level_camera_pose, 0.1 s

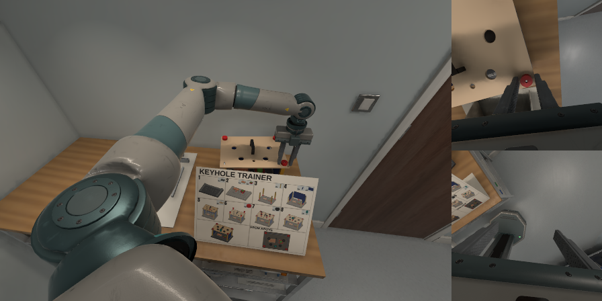R 461 221 21, 0 100 0, 68 0 -74, 128. L 253 537 540, 0 100 -1, 99 0 -15, 36. Base. Head 47 41. Camera 723, 0 66 75, 100 0 0
R615555255500600500568500426128 L563634385500600499599500485036 B500500500 E500500

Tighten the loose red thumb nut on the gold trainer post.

L563634385500600500589500546036
